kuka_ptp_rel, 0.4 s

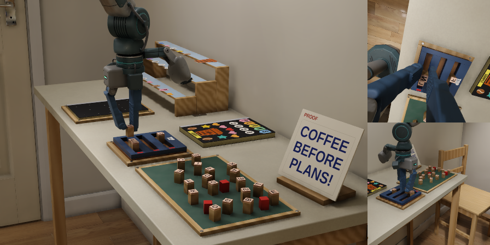R joints -17 58 82 0 40 126, 640 185 56, 0 0 -100, 94 -33 0, 15. Torso joints 266. Camera -233 -922 502, 66 69 -30, 73 -69 0

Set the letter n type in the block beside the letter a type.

PTP_REL {A1 0.07, A2 0.63, A3 -0.41, A4 -0.01, A5 -0.20, A6 -0.06}
GRIP(11.9)
